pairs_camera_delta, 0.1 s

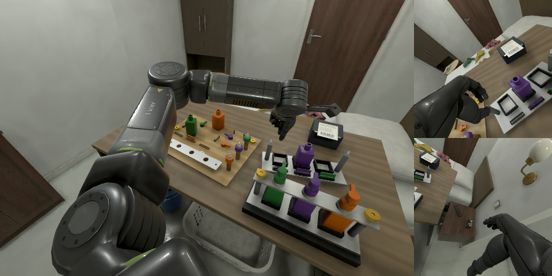R 489 243 2, 3 78 62, 81 -38 45, 96, tips 15 -12 123, 21 106 124, 4 106 125, -13 107 122, -28 104 102. L 270 -13 619, 5 75 66, -38 62 -68, 15, tips 14 -32 125, 23 -62 125, 6 -62 125, -10 -40 66, -22 -39 59. Base. Head 54 37. Camera 1397, -3 -78 -62

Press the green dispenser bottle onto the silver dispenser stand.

R: position x=+0 y=+0 z=+0 thumb thumb_x=+0 thumb_y=+0 thumb_z=+0 | L: position x=-50 y=-11 z=+22 rotation rx=-0.4 ry=+1.6 rz=+1.2 grip=-1 thumb thumb_x=+0 thumb_y=+0 thumb_z=+0 index index_x=+0 index_y=+0 index_z=+0 middle middle_x=+0 middle_y=+0 middle_z=+0 ring ring_x=+0 ring_y=+0 ring_z=-1 little little_x=+0 little_y=+0 little_z=+0 | base forward=+0 left=+0 turn_left=+0.0
